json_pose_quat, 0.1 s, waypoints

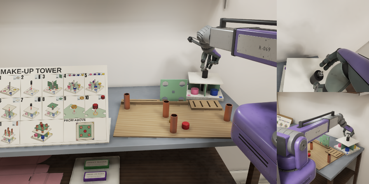R 783 -4 154, 14 9 -99, 58 -81 1, 42, tips 15 19 122, 24 77 123, 6 76 123, -8 31 77, -18 32 69. Base. Camera -376 524 538, 91 -13 -39, -14 -99 -1
{"arm": {"position": [0.783, -0.004, 0.154], "rotation": [0.019, -0.949, -0.305, -0.082], "gripper": 0.042, "thumb": [0.015, 0.019, 0.122], "index": [0.024, 0.077, 0.123], "middle": [0.006, 0.076, 0.123], "ring": [-0.008, 0.031, 0.077], "little": [-0.018, 0.032, 0.069]}, "base": [0.000, 0.000, 0.000]}

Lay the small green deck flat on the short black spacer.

{"arm": {"position": [0.783, -0.004, 0.185], "rotation": [0.025, -0.949, -0.302, -0.083], "gripper": 0.043, "index": [0.024, 0.075, 0.123], "middle": [0.007, 0.075, 0.123], "little": [-0.018, 0.032, 0.070]}}
